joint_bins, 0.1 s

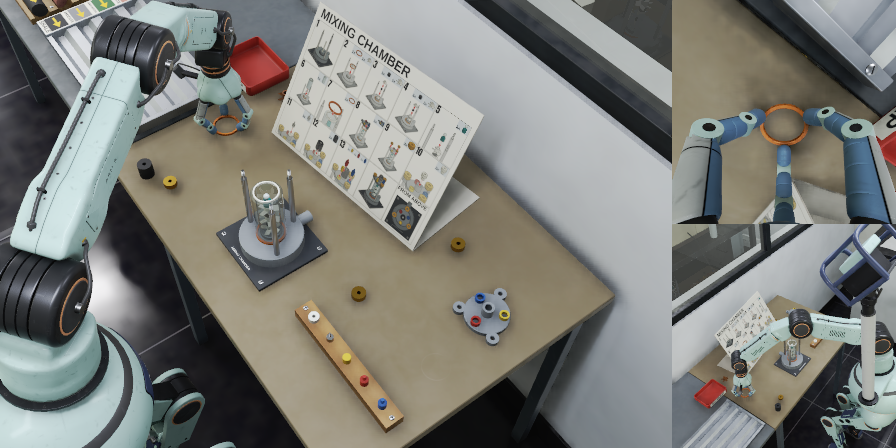R joints -40 59 63 -8 51 40, 458 423 16, 0 0 -100, 100 9 0, 50, tips 0 -32 146, 28 17 147, -29 17 146. Torso joints 219. Base. Camera -9 -684 1235, 33 49 -81, 82 -57 -1

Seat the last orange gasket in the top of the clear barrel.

128 128 128 128 128 128 50 128 128 128 128 128 128 128 128 128 128 128 128 128
